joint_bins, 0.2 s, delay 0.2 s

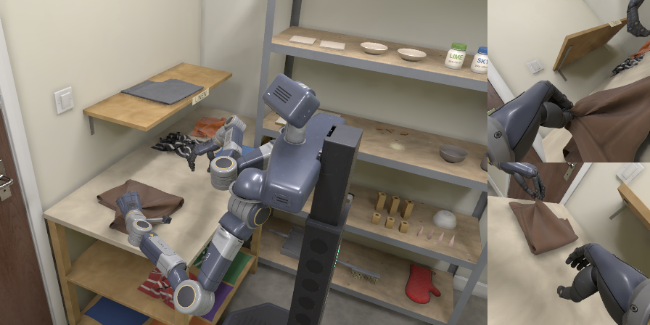R joints -52 84 85 121 -45 -99 -89, 453 -173 935, 8 4 -100, 89 45 9, 50, tips 15 14 125, 21 79 126, 4 79 125, -13 80 122, -27 82 110. L joints 67 45 -86 91 -64 22 109, 581 125 894, 56 -50 -66, -48 44 -76, 0, tips 11 -40 124, 21 -49 125, 1 -52 127, -13 -47 122, -28 -49 109. Torso joints 504. Base. Camera -247 1123 1837, 32 -80 -50, -91 -41 7

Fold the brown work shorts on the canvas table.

128 128 128 128 128 128 128 132 128 128 128 128 128 128 128 128 128 128 128 128 128 128 128 114 136 143 105 145 163 111 0 128 128 128 128 128 128 128 128 128 128 128 128 128 128 128 128 128 128 128
